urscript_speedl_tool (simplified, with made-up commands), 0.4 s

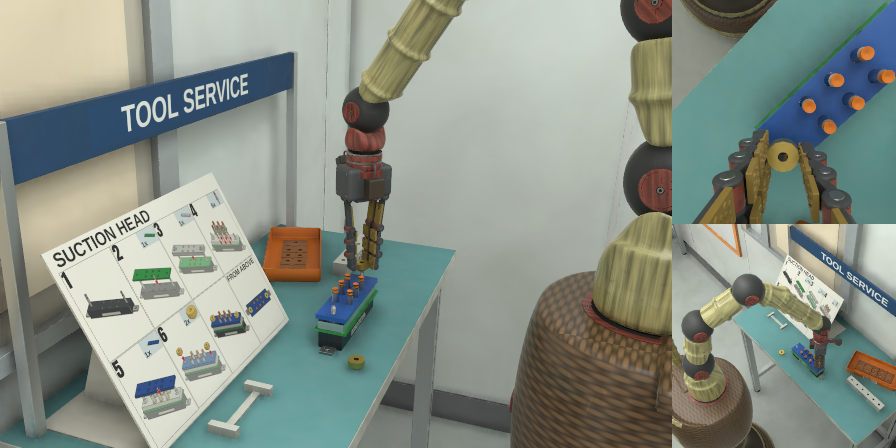R 60 502 1220, 1 100 -1, -88 0 -48, 25. Base. Camera 605, 1 34 94, 100 -3 0

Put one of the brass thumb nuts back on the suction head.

speedl(in_tool([0.002, -0.004, 0.006, 0.00, 0.00, 0.00]), a=5)
rq_move(218)
set_base([0.000, 0.000, 0.000])
